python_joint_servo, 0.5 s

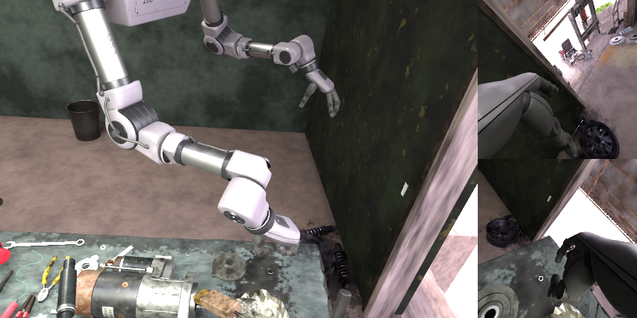R joints 15 2 78 32 -71 -56, 526 -202 82, 0 0 -100, 63 77 0, 12, tips 16 28 109, 23 66 110, 5 44 74, -11 40 66, -27 38 60. L joints -13 33 114 24 -62 15, 429 403 187, 0 0 -100, -100 0 0, 96, tips 15 12 123, 26 -105 124, 5 -106 125, -16 -106 122, -40 -102 103. Torso joints 622. Base. Camera 670 -751 706, -35 76 -55, 88 46 7
right.servo_j([0.266, 0.036, 1.360, 0.555, -1.231, -0.969])
right.gripper.move(0.012)
right.move_thumb(0.016, 0.028, 0.109)
right.move_index(0.023, 0.066, 0.110)
right.move_middle(0.005, 0.044, 0.074)
right.move_ring(-0.011, 0.040, 0.066)
right.move_little(-0.027, 0.038, 0.060)
left.servo_j([-0.221, 0.580, 1.990, 0.415, -1.075, 0.257])
left.gripper.move(0.096)
left.move_thumb(0.015, 0.012, 0.123)
left.move_index(0.026, -0.105, 0.124)
left.move_middle(0.005, -0.106, 0.125)
left.move_ring(-0.016, -0.106, 0.122)
left.move_little(-0.040, -0.102, 0.103)
torso.move(0.622)
base.move(0.000, 0.000, 0.000)

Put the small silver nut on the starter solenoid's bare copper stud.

right.servo_j([0.443, 0.057, 0.970, 0.695, -1.240, -1.388])
right.move_index(0.022, 0.065, 0.110)
right.move_ring(-0.011, 0.040, 0.065)
right.move_little(-0.027, 0.038, 0.059)
left.servo_j([-0.223, 0.581, 1.991, 0.415, -1.075, 0.258])
